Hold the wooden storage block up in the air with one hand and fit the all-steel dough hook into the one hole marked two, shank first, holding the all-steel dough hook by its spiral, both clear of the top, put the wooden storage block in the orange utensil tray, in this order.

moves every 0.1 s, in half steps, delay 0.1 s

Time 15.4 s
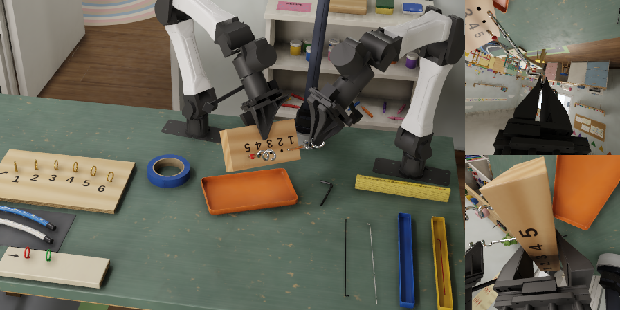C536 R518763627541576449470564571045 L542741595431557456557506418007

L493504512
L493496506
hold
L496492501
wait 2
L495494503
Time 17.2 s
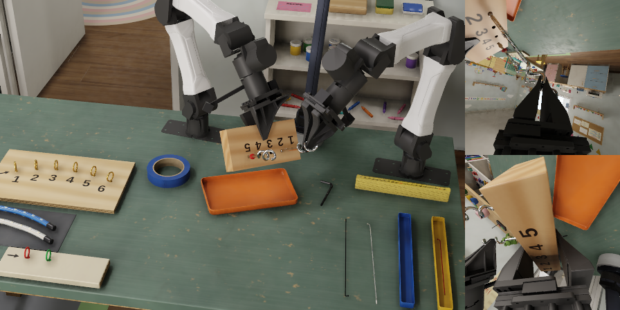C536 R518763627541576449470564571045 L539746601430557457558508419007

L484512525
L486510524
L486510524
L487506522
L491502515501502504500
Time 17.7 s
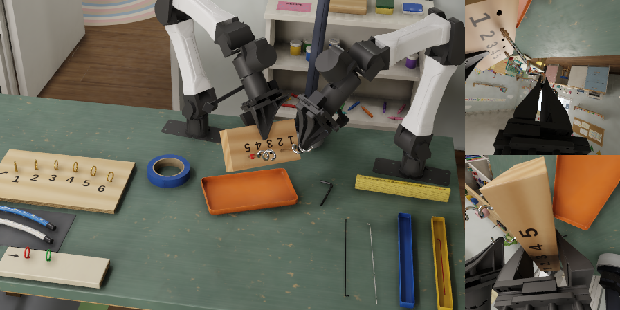C536 R518763627541576449470564571045 L536750606430558457558509419007

hold
L492500510
hold
hold
L493494504501502504500
L492490500499500504524
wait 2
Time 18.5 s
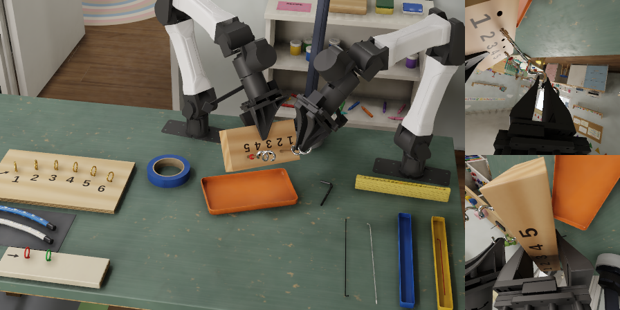C536 R518763627540576449470563571045 L536751606431557456559508419024

hold
L494488502
L507474511
L520460522
L539450531
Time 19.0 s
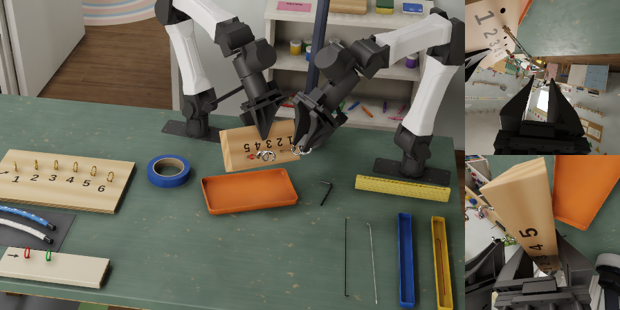C536 R518763627540576449470563571045 L537748608430556456558509419031

L548450533
R521418455460504479500 L545468521
R520422456457506478500 L540488504499500498540
R515426453450510474500 L542492493499500498540
R512426449444512467500 L550488485499500498540
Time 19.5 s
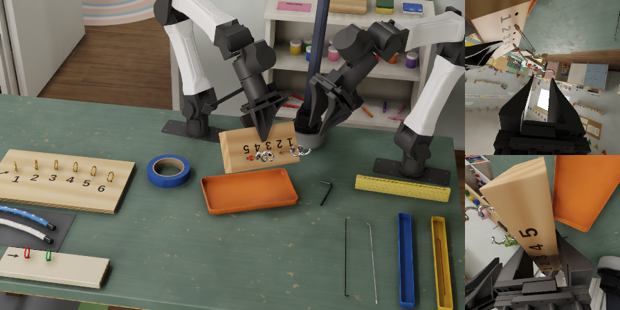C536 R518765627540574446472566570045 L547741612430556456558509419043

R509426448437516465500 L544486487498500501521
R510426450435516463500 L531486492
R505426449435518463500 L517490495
R504424453439516464500 L508494498
R507426457444514467500
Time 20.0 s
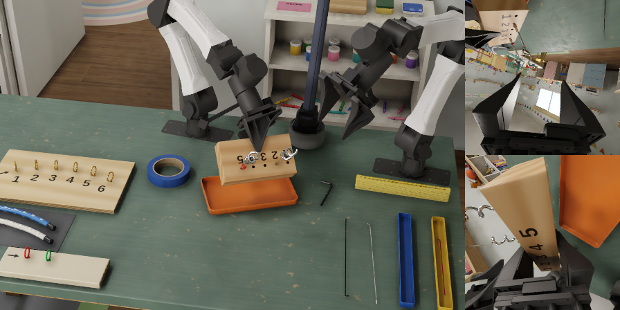C536 R515774624541555427489582556045 L554738609430556455558508419075

R514428457449510470500
R516422459
R519414460 L502496501
R521402462
hold
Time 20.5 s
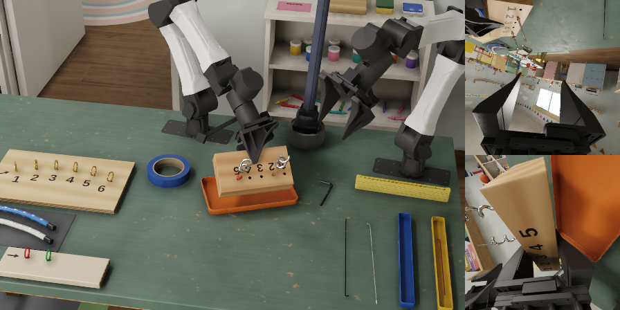C536 R514781624540550423493585552045 L554738609430556455559508419075

hold
hold
R521402460459504476500
R520418458456504474500
R516430459
R517430463459502476500
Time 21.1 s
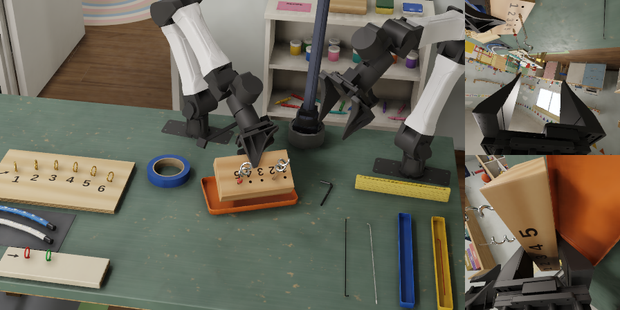C536 R514784623540548422495586550045 L554738609430556455558508419075

R519418460
R520412458460504479500
R517428463469502483500
R512446468477502490515
R515440469479500489500
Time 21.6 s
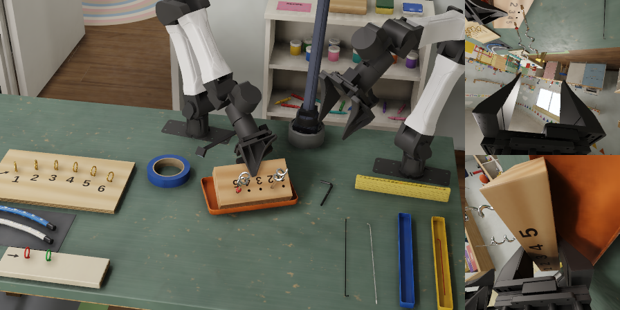C536 R513790623540548422494586551045 L554738609430556455559508419075

R515434469481500490523
R513440470485502491500
R510460477490502494500
R509484487495500495500
R505504495501500498500
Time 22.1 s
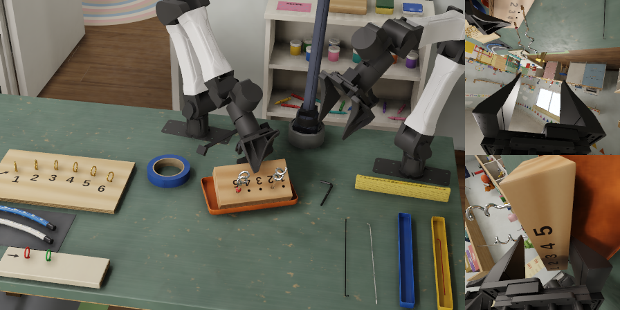C536 R514788622541549423494585552075 L554738609430556455558508419075

R503512497503500497500
R501512496503502497500
R501502498506502498500
R501490498510502499500
R500484500515502500500
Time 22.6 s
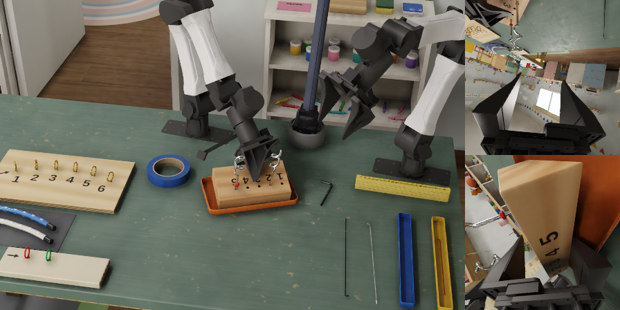C536 R514795624540558429491579560075 L554738609430556455559508419075

R502486506516502500500
R504488509514500498500
R506488509512500497500
R506484509510500497500
R503478505508502498500
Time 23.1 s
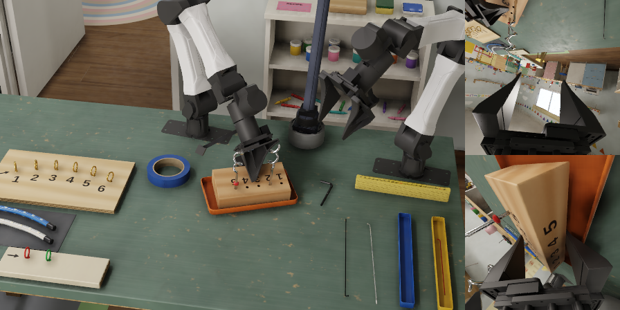C536 R513796628537571440488568572075 L554738609430556455559508419075

R505460503501502496500
R506440500492502494500
R509422504
R503424518
R495428528
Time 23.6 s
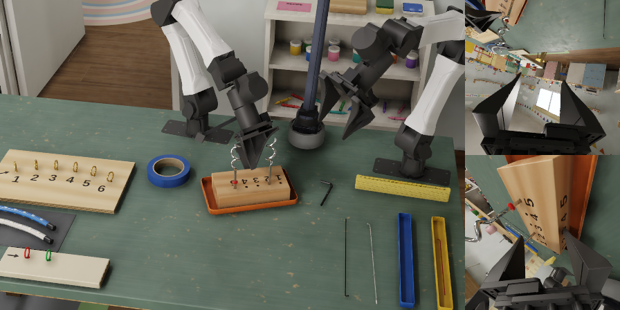C536 R513787632538571441490567574075 L554738609430556455559508419075

R492432533499500498500
R493436529
R493442522
R495460514
hold
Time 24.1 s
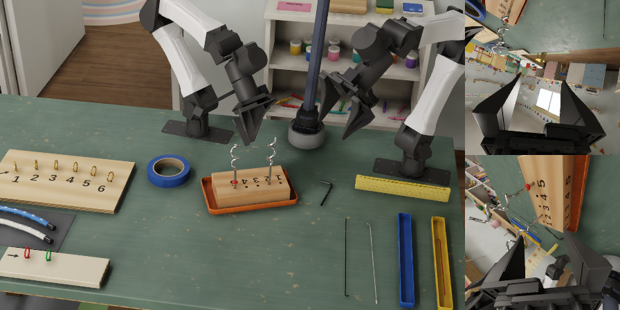C536 R511771638539571441490567573075 L554738609430556455558508419075

hold
hold
hold
hold
hold
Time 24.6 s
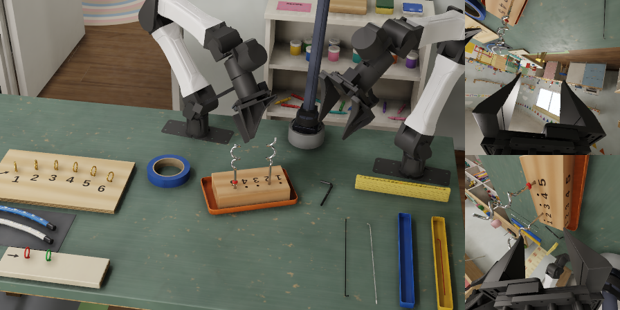C536 R511771639538571441490567574075 L554738609430556455559508419075

hold
hold
hold
hold
hold
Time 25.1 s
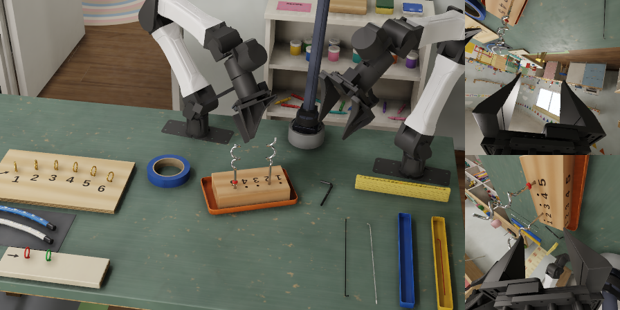C536 R511771639538571441490567574075 L554738609430556455559508419075

done
